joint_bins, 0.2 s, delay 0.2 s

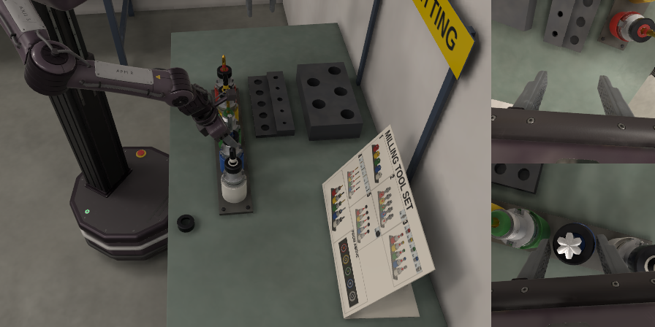R joints 67 27 -101 74 -36 -9 76, 566 -36 156, 27 37 -89, 81 -58 0, 58. L joints 101 67 -112 101 -77 1 -97, 454 361 316, 0 0 -100, -66 -75 0, 65. Torso joints 927. Base. Camera 1075 -816 1174, -32 55 -78, 87 49 -1

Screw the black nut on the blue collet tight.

138 102 106 86 116 183 69 89 128 128 128 128 128 128 128 151 128 128 128 128
